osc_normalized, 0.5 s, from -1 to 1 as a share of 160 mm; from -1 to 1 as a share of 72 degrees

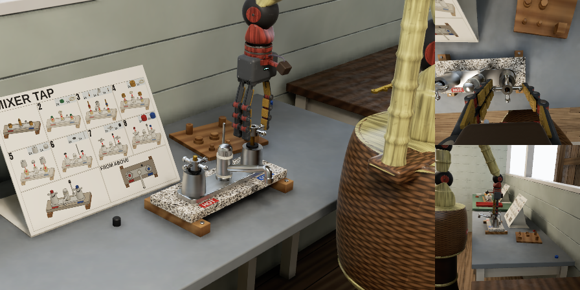R 399 179 161, -1 -1 -100, 18 -98 1, 71. Base. Camera -808 1242 810, 72 -57 -40, -60 -80 4

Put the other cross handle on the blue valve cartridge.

[-0.002, -0.001, -0.135, 0.001, -0.001, 0.014, 0.06, 0.000, 0.000, 0.000]
